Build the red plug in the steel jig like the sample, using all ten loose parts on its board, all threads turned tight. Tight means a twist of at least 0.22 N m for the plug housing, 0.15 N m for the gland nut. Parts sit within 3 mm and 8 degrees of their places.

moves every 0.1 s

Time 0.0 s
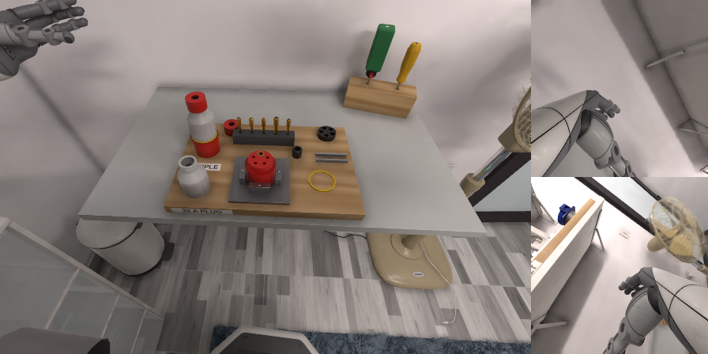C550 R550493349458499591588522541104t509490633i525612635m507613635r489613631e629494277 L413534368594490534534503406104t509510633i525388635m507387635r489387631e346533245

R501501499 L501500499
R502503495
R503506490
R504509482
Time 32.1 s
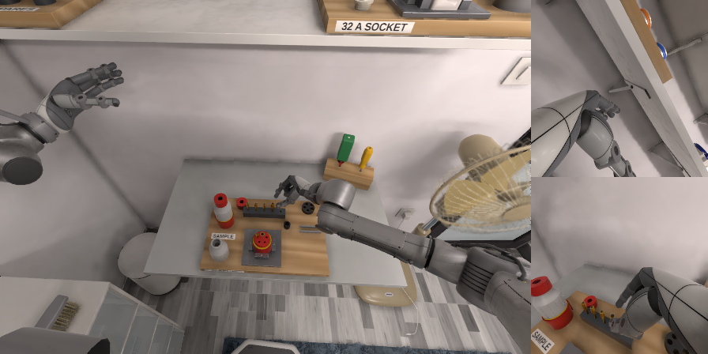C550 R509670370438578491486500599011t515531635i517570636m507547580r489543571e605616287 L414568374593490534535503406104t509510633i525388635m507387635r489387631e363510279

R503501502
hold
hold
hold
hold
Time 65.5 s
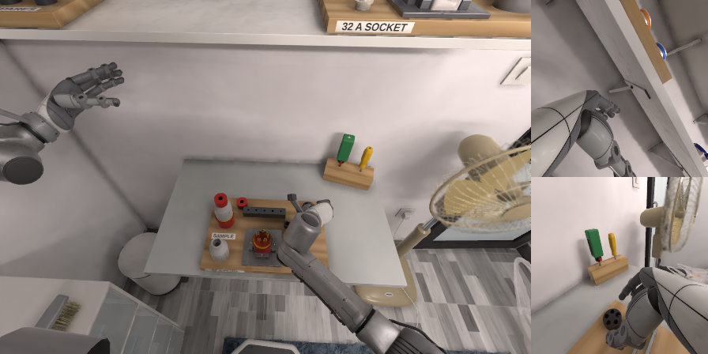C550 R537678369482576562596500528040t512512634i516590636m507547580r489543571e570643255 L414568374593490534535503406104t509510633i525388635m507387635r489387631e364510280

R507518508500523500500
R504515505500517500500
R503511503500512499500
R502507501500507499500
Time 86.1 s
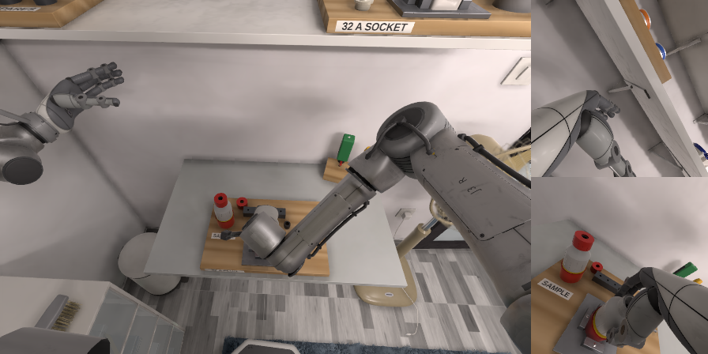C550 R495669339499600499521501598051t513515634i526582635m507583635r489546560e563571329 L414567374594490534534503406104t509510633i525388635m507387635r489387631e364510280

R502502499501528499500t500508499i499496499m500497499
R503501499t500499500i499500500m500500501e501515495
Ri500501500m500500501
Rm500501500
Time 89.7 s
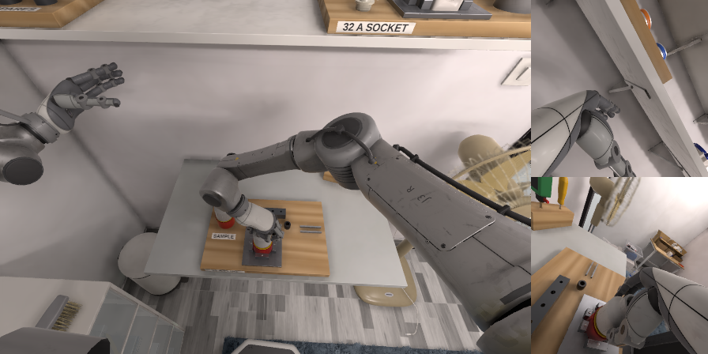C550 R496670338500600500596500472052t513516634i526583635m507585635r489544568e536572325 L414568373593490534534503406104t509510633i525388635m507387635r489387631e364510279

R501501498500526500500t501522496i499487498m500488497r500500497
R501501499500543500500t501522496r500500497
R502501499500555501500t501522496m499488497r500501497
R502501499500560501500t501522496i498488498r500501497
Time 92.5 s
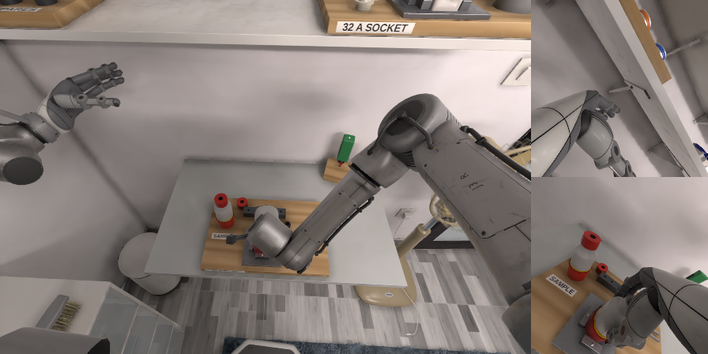C550 R496670339499600499511501599052t513515634i526581635m507583635r489546560e563566330 L414567374594490534534503406104t509510633i525388635m507387635r489387631e364510279

R502501498501546499500t500521497i498491499m500491498e496549487
R500501498501529499500t500510499i499496499m500496499e497535489
R501500498501513500500t500499500i500499500m499500500
Ri500501500m500501500
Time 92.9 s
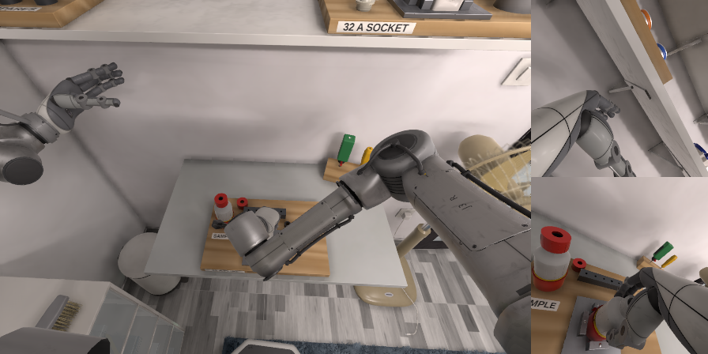C550 R496670338500600499545501589054t512513634i527582635m507584635r489546560e563581326 L414568373593490534534503406104t509510633i525388635m507387635r489387631e364510279

R501500499
R500500499501489500500t500500499i500501500m500501500
R500500499500475500500t500499500i500502500m500502500
R500500500500459500500t499495500i500507500m500506500r500499502e519470508
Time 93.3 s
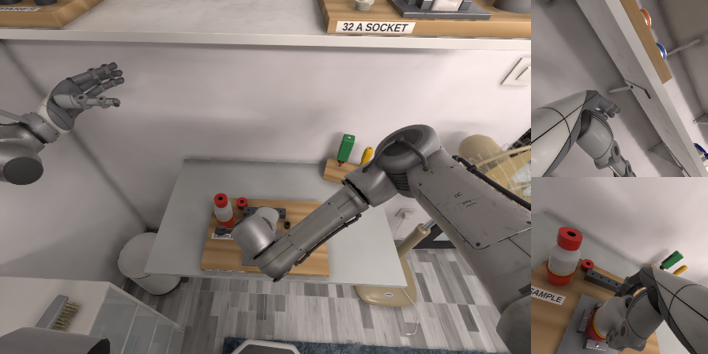C550 R496670338500600500530500595057t512512633i527584635m507586635r489546560e565578326 L414568374593490534534503406104t509510633i525388635m507387635r489387631e364510279

R501501500500446501500i499508500m500506500r500499505e525463508
R501500499500439501500t500498500r500497507e530461506
R502500498500437501500t500501500r500498507e531464503
R501499498500437501500t500502500r500499506
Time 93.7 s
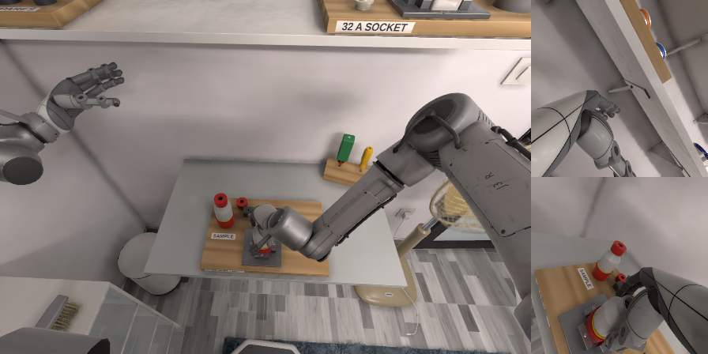C550 R495670339500600501444500583067t512509634i526592635m507591635r489543568e574565329 L414567374594490534534503406104t509510633i525388635m507387635r489387631e364510279

R501499498499437501500
R502500498499437501500
R503500499499438500500
R503500499499438500500
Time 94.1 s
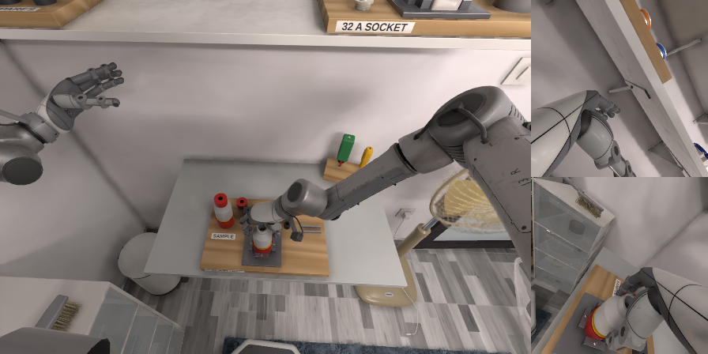C550 R495670338501600500402501521066t512510634i526592635m507591635r489543571e582561328 L414568373593490534534503406104t509510633i525388635m507387635r489387631e364510279

R503500499499437500500
R502501499499437501500e476518502
R501500500499437500500
R501500499499438500500
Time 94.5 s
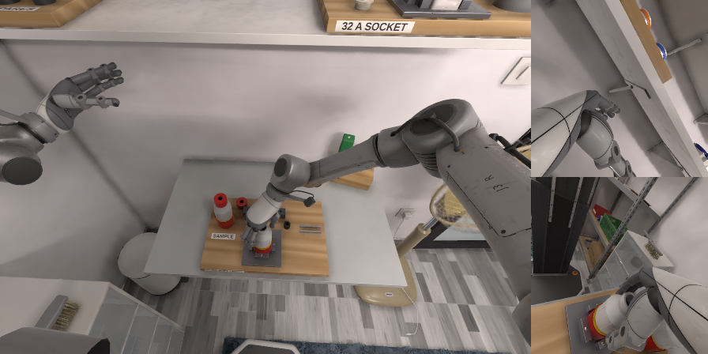C550 R496670338500600501429500429066t512510634i526592635m507592635r489543571e574567328 L414567373593490534535503406104t509510633i525388635m507387635r489387631e363510279

R501499499499438499500
R501500499500438499500
R500499499500437499500e437505497
R501500499500437499500
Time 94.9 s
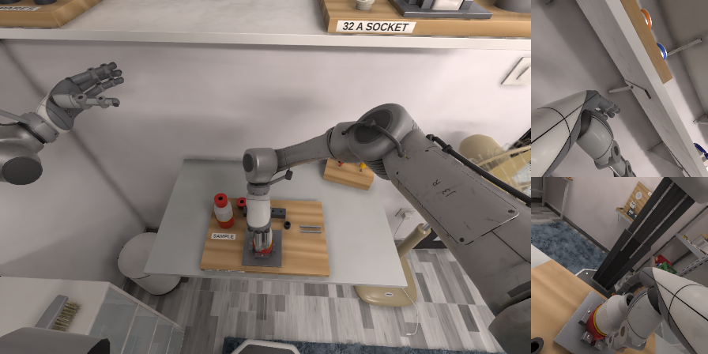C550 R496670338499600500509500400066t512510634i526592635m507592635r489543571e551570328 L414567373593490534534503406104t509510633i525388635m507387635r489387631e364510279

R501500499500437499500e449501492
R501499499500438498500e460500492
R501500499501438498500t500502500i500499500m500499500e475503493
R501500500501444499500t501505500i500495500m500496500e487504496
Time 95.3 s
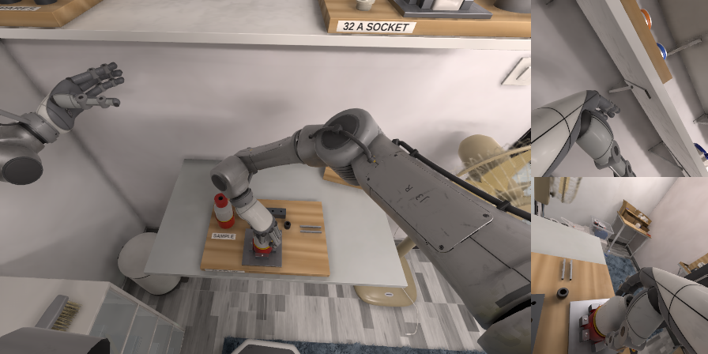C550 R496670338499600500582501442064t512511634i526591635m507591635r489543571e536571326 L414568373593490534534503406104t509510633i525388635m507387635r489387631e364510279

R501500500501454499500t501506500i500494500m500495500e496504498
R501501499501471499500t501505500i500495500m500495500e499505499
R500501499501487499500t500499500i500495500m500495500
Rt500499500i500495500m500495500e499504499
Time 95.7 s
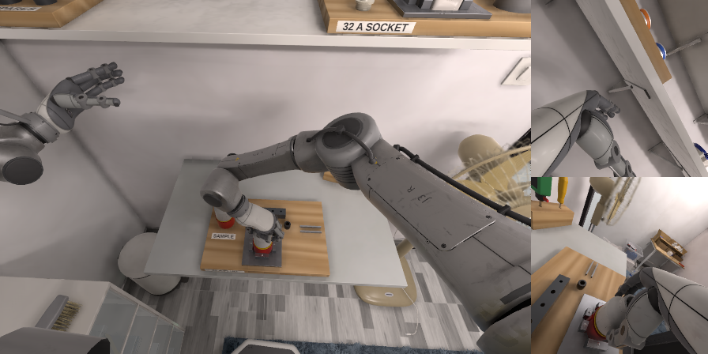C550 R496670338500600500596500473055t513513634i526584635m507585636r489543571e536572325 L414567373594490534534503406104t509510633i525388635m507387635r489387631e364510279

Ri500495500m499500500
R501501499500500500500t500506500i500498500m500498499
Rt501516499i499495500m500494499r500500497
Rt502523497i499491499m500489498
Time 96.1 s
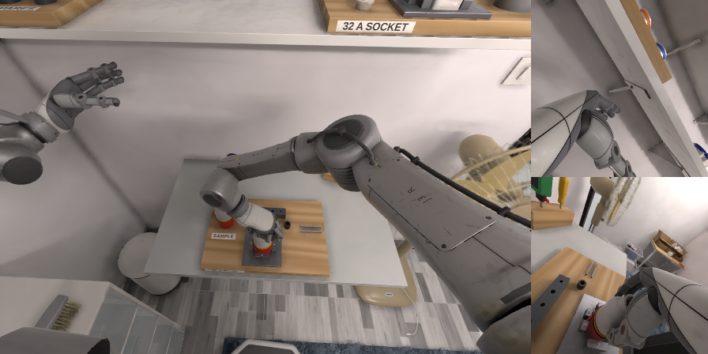C550 R496670338500600500596500474053t513515634i526583636m507585635r489544570e536573325 L414567373593490534534503406104t509510633i525388635m507387635r489387631e364510279

R501501499500507500500t501521496i499490498m500489497r500500497
R501501499500520500500t501522496i499487498m500487497r500500497
R501501499500536500500t501522496r500500497
R502501499500550500500t501522496i498488498r500501497
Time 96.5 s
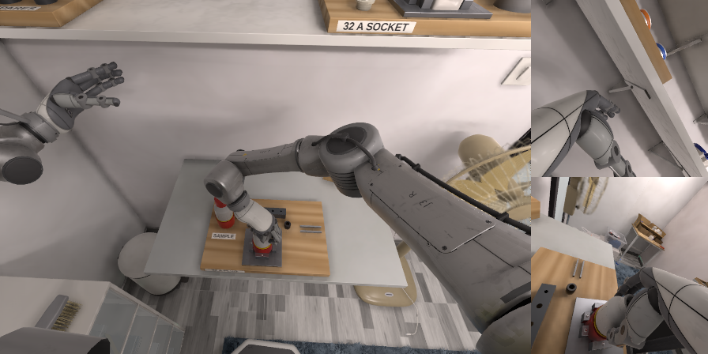C550 R496670338501600500581499442051t513516634i526582635m507584635r489544565e538576325 L414567373593490534534503406104t509510633i525388635m507387635r489387631e364510279

R502501499500559501500t501522496r500501497
R501501499500562501500t501522496r500501497
R501501499501562501500t501522496r500501497
R501501499500561500500t501522496i499488498
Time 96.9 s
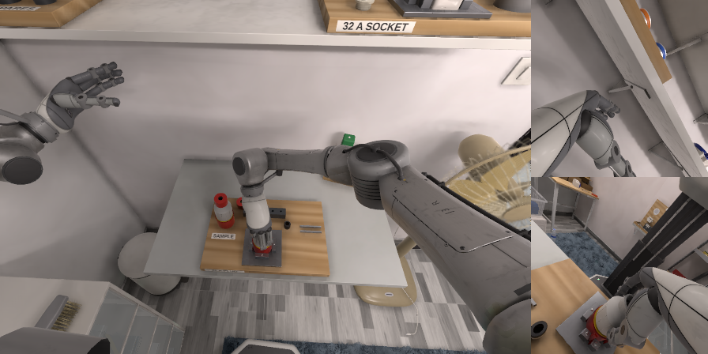C550 R496670338501600500509500400051t513516634i526582635m507584635r489545561e551584324 L414567373594490534534503406104t509510633i525388635m507387635r489387631e364510279

R501501499500562501500t501522496r500501499
R501501500500563501500t501522496r500501499
R501501500501562501500t501522496
R501501500501562501500t501522496
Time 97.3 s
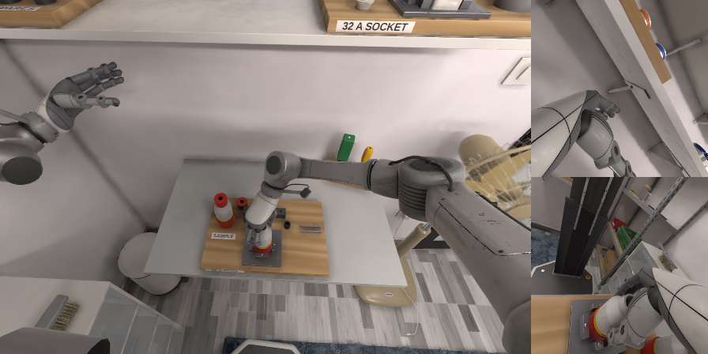C550 R496670338502600499429501429051t513516634i527582635m507584635r489546560e575590320 L414567373594490534534503406104t509510633i525388635m507387635r489387631e364510279

R502501500501561501500t501522496
R502501500501557501500t501522496
R501501500501551501500t501522496e526469504
R501501500501537501500t501522496e507458515
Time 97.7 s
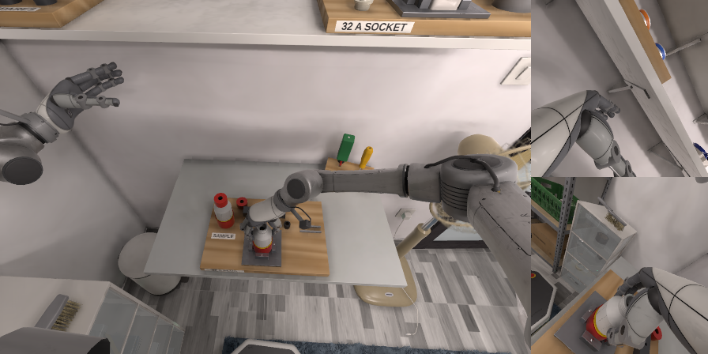C550 R495671338501600499400501498051t513516634i527582635m507584635r489546560e592586318 L414567374594490534534503406104t509510633i525388635m507387635r489387631e363510280

R501501500501523501500t501522496e495458518
R501501500501515500500t501522496e485460519
R498501498501513500500t501522496e469449524
R498501496500513500500t501522496e436428531
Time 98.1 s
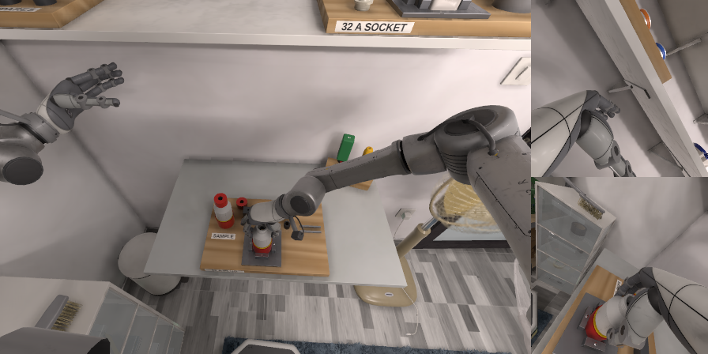C550 R495671338500600499402500521051t513515634i526582635m507583635r489546560e586568326 L414567374594490534534503406104t509510633i525388635m507387635r489387631e363510280

R500501496499513500500t501523496e418424526
R503500499500514499500t501524496i498490498m499489497e426442514
R503500500501514499500t501524496
R503500500502515500500t501524496e472485500
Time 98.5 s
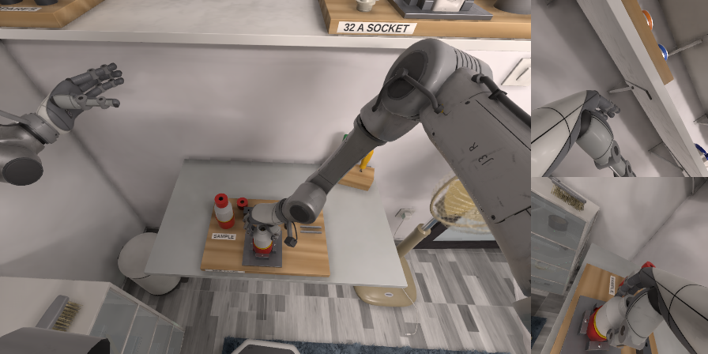C550 R496671338500600499408500540051t513515634i526581635m507583635r489546560e559545332 L414568373593490534534503406104t509510633i525388635m507387635r489387631e365510279

R503500500501522500500t501524496e491495500
R503500500501529500500t501524496e498501499
R502501500501532500500t501524496e498504500
R500501499501537500500t501524496e499510500
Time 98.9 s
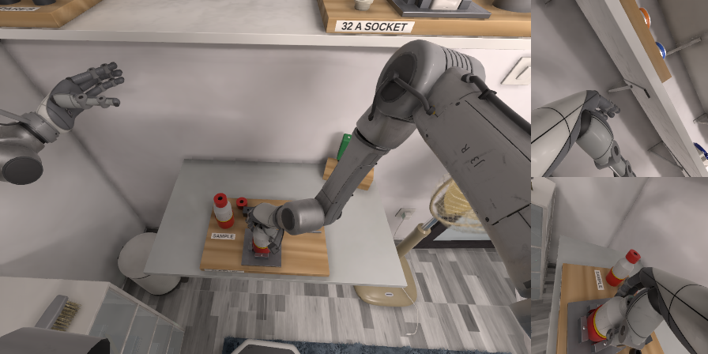C550 R495670338499600499431500573051t513515634i526581635m506583635r489546560e555545332 L414567373594490534534503406104t509510633i525388635m507387635r489387631e363510279

R499501499501547500500t501524496e508527499
R500502499501557500500t501524496e522550496
R502501499500561500500t501524496e527570490
R504501499500559499500t501524496e514567487
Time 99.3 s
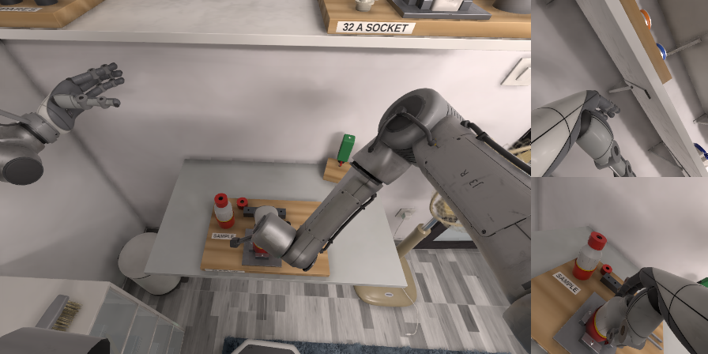C550 R496671339499600499503501600051t513515634i526582635m506583635r489546560e563563330 L414568374594490534534503406104t509510633i525388635m507387635r489387631e364510280

R503501498501550499500t500524496e498552487
R500501498501536499500t500514498i499494499m500494499e494540488
R500501498501519500500t500502500i500499500m500499500
R501500499t500499500i500501500m500501500
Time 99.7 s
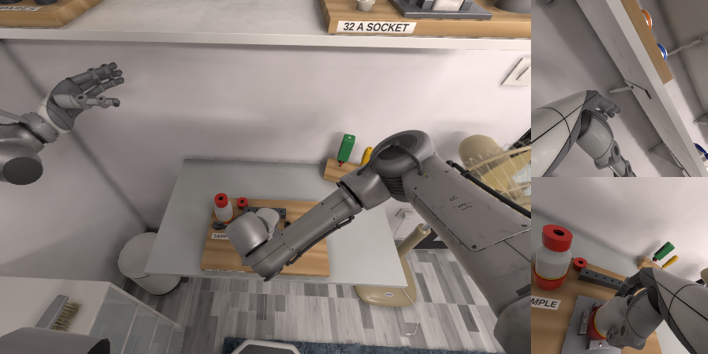C550 R496671338500600499543501590053t513514634i526582635m507584635r489546560e563581325 L414568373593490534534503406104t509510633i525388635m507387635r489387631e364510279

hold
R501500500501495500500t500499500i500501500m500501500
R500500500501482500500i500501500
R499500500500466500500t500497500i500504500m500504500e516476507
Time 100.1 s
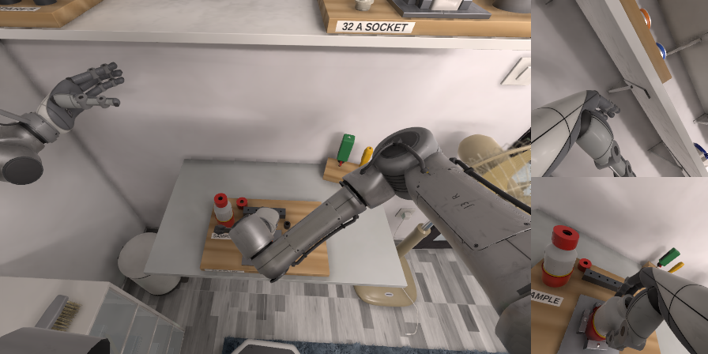C550 R496671338500600500535500594057t512512634i526584635m507585635r489546560e564580326 L414567374594490534534503406104t509510633i525388635m507387635r489387631e364510279

R500500500500451501500t499495500i500508500m500507500r500498504e524466508
R501500499500442501500t499497500r500499506
R501500498500438501500t500499500r500499507e531463504
R501500498499437501500t500502500r500499506
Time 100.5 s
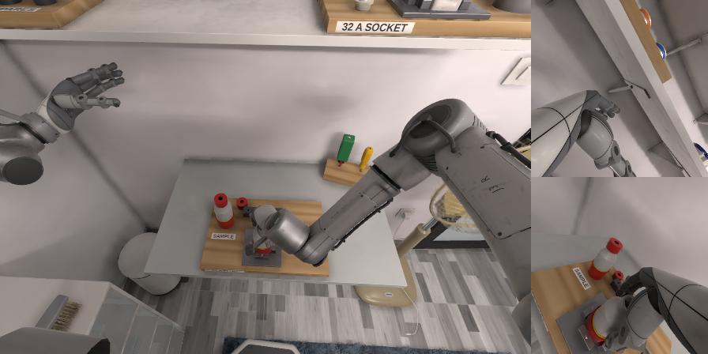C550 R495671338501600501451500587067t512508634i526591635m507592635r489545567e574567328 L414568374594490534534503406104t509510633i525388635m507387635r489387631e364510279

R501500498499437501500r500499505e525473500
R501500498499437501500r500499503
R502500498499437501500
R503500499499437500500
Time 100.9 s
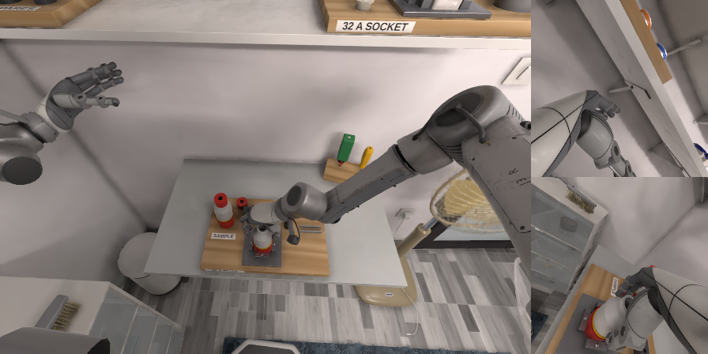C550 R495670338501600501402500518066t512510634i526591635m507592635r489543571e582561328 L414567373593490534535503406104t509510633i525388635m507387635r489387631e364510279

R504500500499438500500
R503500499499438500500
R502500499499438500500
R500500499499438500500
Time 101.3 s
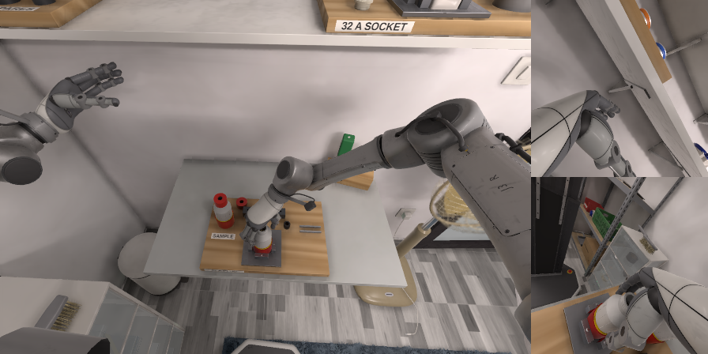C550 R496671338500600501417501445066t512510634i526591635m507592635r489543571e575567328 L414567373593490534535503406104t509510633i525388635m507387635r489387631e363510279

R500500499499437500500
R500500499499437499500
R500499499500438499500
R501499499500438499500e440503495
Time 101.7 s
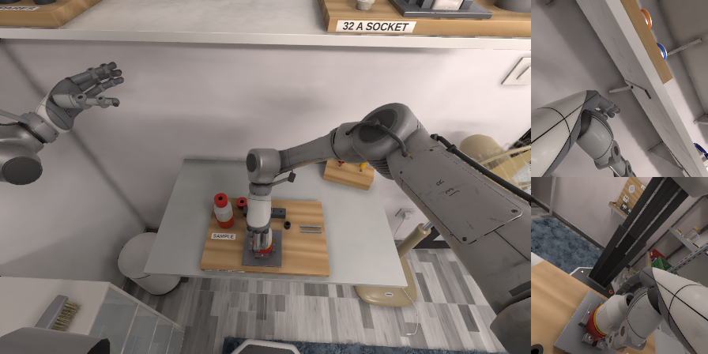C550 R496671338499600500489500401066t512510634i526591635m507592635r489543571e553570329 L414567373593490534535503406104t509510633i525388635m507387635r489387631e364510279

R501499499500437498500e447503492
R501500499500437498500e456503491
R501500499500438499500e470505493
R501500499501442499500t500503500i500497500m500497500e485506495
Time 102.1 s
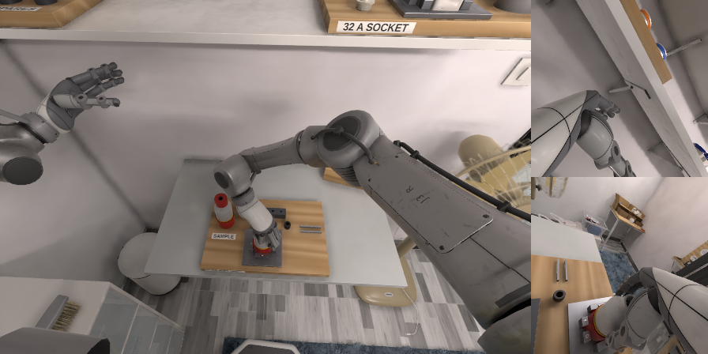C550 R497671338499600499576500435066t512510634i526591635m507592635r489543571e537571326 L414568373593490534534503406104t509510633i525388635m507387635r489387631e364510279

R501500500501450499500t501505500i500494500m500495500e494507497
R500500500501463499500t501505500m500495500e498506498
R500501500501481499500t501505500i500495500m500495500
R500501499501494499500t500499500i500495500m500495500e501505498
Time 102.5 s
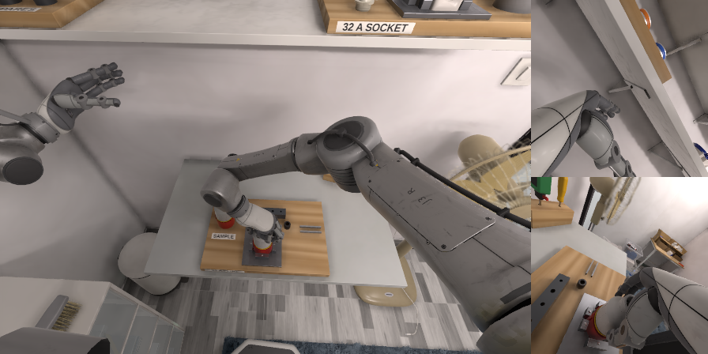C550 R496671338500600500596500473055t513514634i526585635m507586636r489543571e537574325 L414568373594490534534503406104t509510633i525388635m507387635r489387631e364510279

R501501499t500499500i500495500m500499500
Rt500503500i499499500m500498499
Rt501514499i499497500m500495499r500500498
Rt502521497i499492499m500491498r500500497
Rt502525496i499489498m500488497r500500497
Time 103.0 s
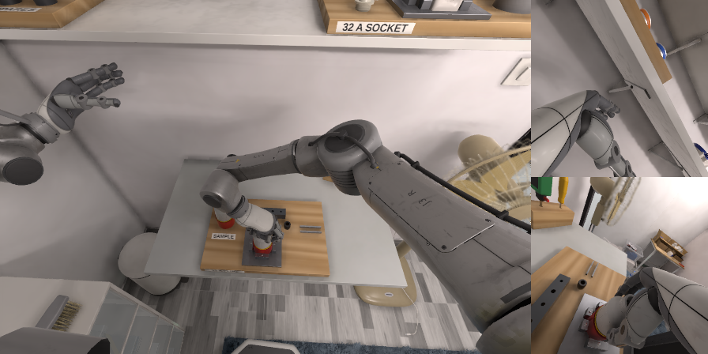C550 R496671338500600500596500473053t513516634i526584636m507585635r489543569e537575325 L414568373593490534534503406104t509510633i525388635m507387635r489387631e364510279

Rt502524496i499488498r500500497e495491501
Rt502525495i498487498m500486497r500500497e490486502
R501500499500505500500t502526495r500500497
R501500499500517500500t502526495r500501497e503509499
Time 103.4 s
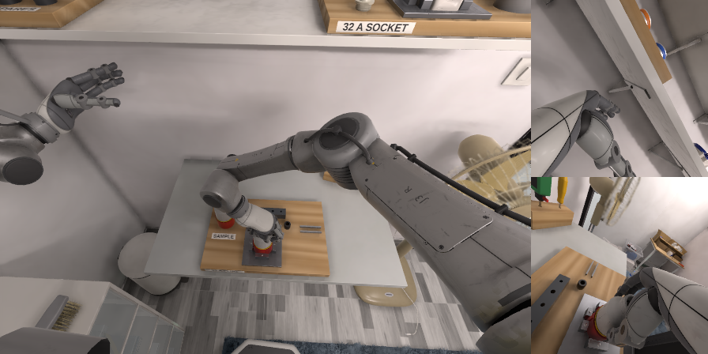C550 R496671338500600500596500471051t513516634i526583635m507584635r489543565e535572325 L414568373593490534534503406104t509510633i525388635m507387635r489387631e364510279

R501501499500532500500t502526495r500501497
R502501498500546500500t502526495i499488498r500501497
R502501498500554501500t502526495
R501501499500557501500t502526495r500501498
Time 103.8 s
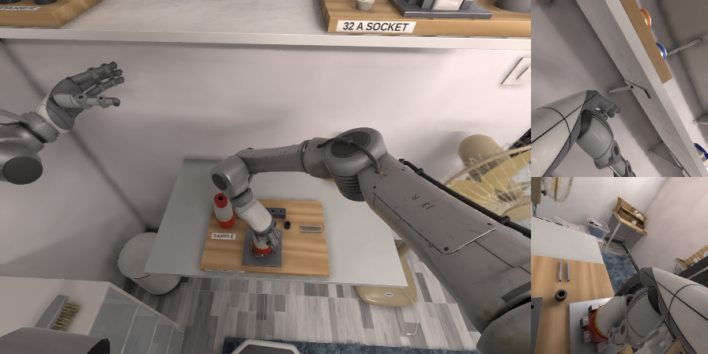C550 R496671338501600500571500430051t513516634i526583635m507584635r489545562e542580324 L414567373593490534534503406104t509510633i525388635m507387635r489387631e364510279

R501501499500558501500t502526495
R501501499500558500500t502525495r500502499
R501501499500558501500t502525495
R500501499501558501500t502526495
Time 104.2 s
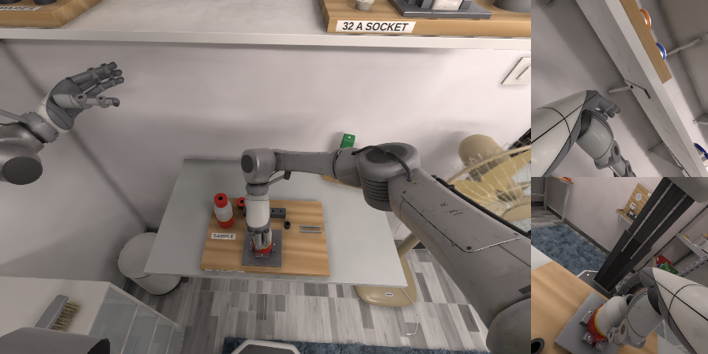C550 R496671338501600500488500401051t513516634i527583635m507585635r489547560e559586323 L414567373593490534534503406104t509510633i525388635m507387635r489387631e364510279

R500501499501558501500t502525495
R501501499501558501500t502525495
R501501500501558501500t502525495
R501501500501558501500t502525495
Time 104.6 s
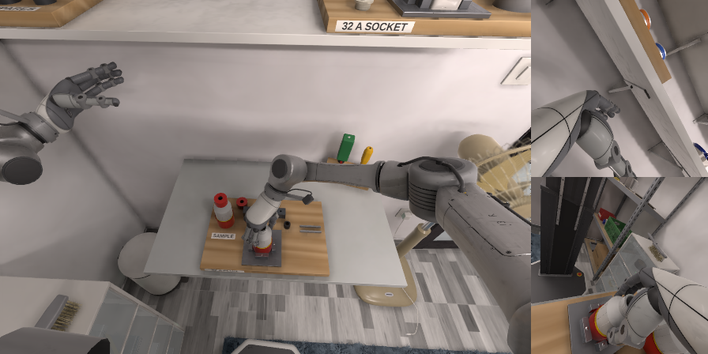C550 R496671338502600499419501441051t513517634i527583635m507585635r489547560e582589319 L414567374594490534534503406104t509510633i525388635m507387635r489387631e363510279

R501501500501553501500t502525495i498487498
R501501500501541502500t502525495
R500501501501529501500t502525495e507469510
R500502500501524500500t502525495e491454521
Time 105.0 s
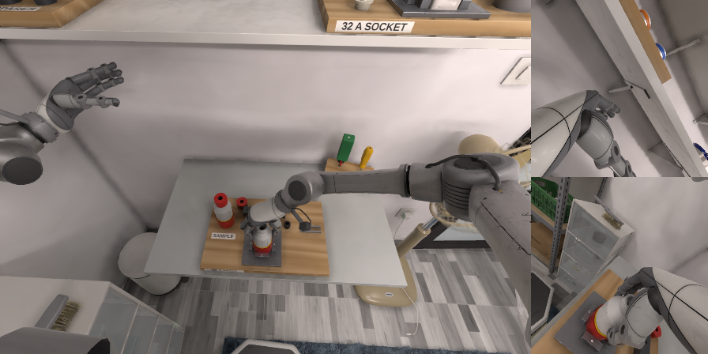C550 R495671338500600499400500499051t513517634i527583635m507585635r489547560e592583319 L414567374594490534534503406104t509510633i525388635m507387635r489387631e363510280

R499502500501523500500t502525495e470435531
R497502495500521501500t502525495
R500502496500517500500t502526495i498488498e409415531
R502501499501515499500t502526495i498489498
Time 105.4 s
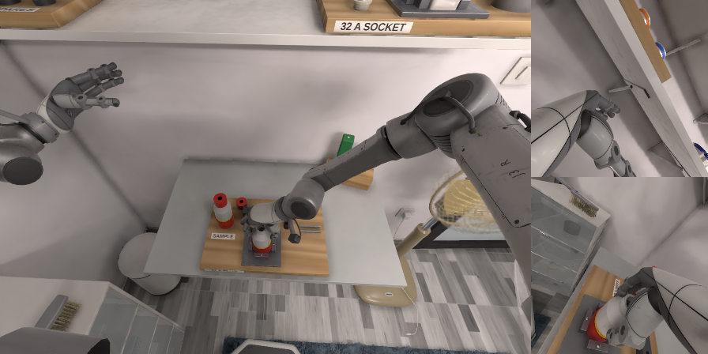C550 R494671337499600498404499528051t513515634i526581635m507583635r489547560e569553331 L414567374593490534534503406104t509510633i525388635m507387635r489387631e363510279

R503500501501515499500t502527495i498490498m500489497
R503500501502515499500t502527495e476487500
R504501500501515500500t502527495e495496500
R504501500501515500500t502527495e503500500
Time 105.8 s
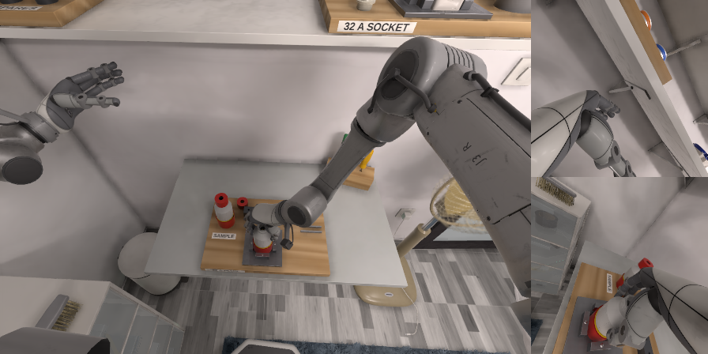C550 R496671338500600499411500546051t513515634i526582635m507584635r489547560e556545332 L414567374593490534534503406104t509510633i525388635m507387635r489387631e365510279

R503501499501515500500t502527495e503501500
R500501499501526500500t502527495m499488497e494501501
R499501500501541500500t502526495i498488498e485506500
R500502500501552500500t502526495e493519499
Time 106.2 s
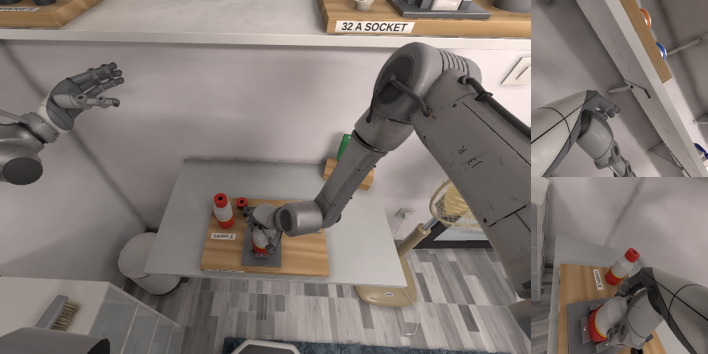C550 R495671338499600499436500577051t513516634i526582635m506584635r489547560e554546332 L414568373593490534534503406104t509510633i525388635m507387635r489387631e364510279

R502502500501557500500t502526495e511537498 Le501499501
R503502499501551499500t502526495e522549496
R504501499501541499500t502526495e523554492
R502501499501533499500t502526495e516549490
